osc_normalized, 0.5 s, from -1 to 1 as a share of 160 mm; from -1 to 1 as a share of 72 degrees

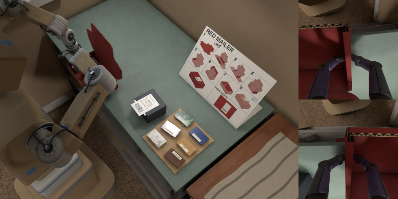R 407 -29 780, 15 -3 -99, 22 98 0, 5, tips 0 -11 146, 0 11 146. L 460 195 794, 16 -3 -99, 21 98 0, 3, tips 0 11 141, 0 -8 140. Base. Camera -7 -754 1985, 39 37 -84, 69 -73 0

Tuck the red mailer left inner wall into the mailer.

[0.005, 0.007, -0.003, 0.000, 0.000, 0.000, 0.08, 0.000, -0.183, -0.002, 0.000, 0.176, 0.002, 0.004, 0.003, -0.007, 0.000, 0.000, 0.000, 1.00, 0.000, 0.032, 0.018, 0.000, -0.042, 0.022, 0.000, 0.000, 0.000]
